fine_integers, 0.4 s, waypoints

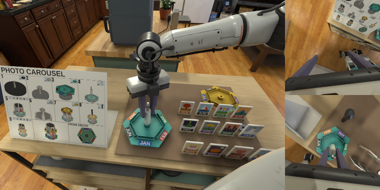R 442 -203 929, -1 0 -100, -4 -100 0, 28. L 403 362 1175, 0 0 -100, 0 -100 0, 128. Base. Head -26 44. Camera 144 -36 1349, 65 -32 -69, -44 -90 0
44189,-20273,92918,31391,-585,-120,2814,40265,36238,117536,-31416,1,5,12800,0,0,0,-4545,7670

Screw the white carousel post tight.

44169,-20278,92945,31299,-2496,-113,1500,40261,36241,117539,-31414,2,0,12800,-18,-1,1,-4547,7670
